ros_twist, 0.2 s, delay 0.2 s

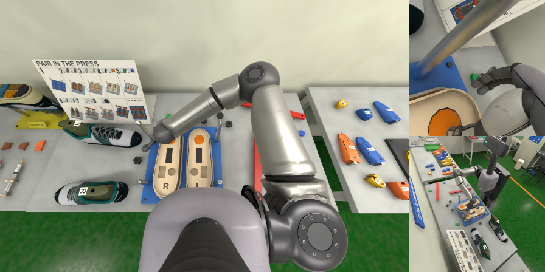R 375 175 878, 0 0 -100, 91 41 0, 57, tips 13 6 105, 20 76 106, 5 75 105, -9 34 55. Base. Head 0 66. Camera 110 -1 1442, 41 0 -91, 0 -100 0

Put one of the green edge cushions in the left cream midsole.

twist: {linear: {x: 0.101, y: 0.012, z: -0.003}, angular: {x: 0.02, y: -0.01, z: 1.00}}
gripper: {position: 0.057}
thumb: {thumb_x: 0.000, thumb_y: 0.000, thumb_z: 0.000}
index: {index_x: 0.000, index_y: -0.011, index_z: -0.001}
middle: {middle_x: 0.000, middle_y: 0.000, middle_z: 0.000}
ring: {ring_x: 0.000, ring_y: 0.000, ring_z: 0.000}
cmd_vel: {linear: {x: 0.000, y: 0.000}, angular: {z: 0.00}}
head: {pan: 0.00, tilt: 0.00}
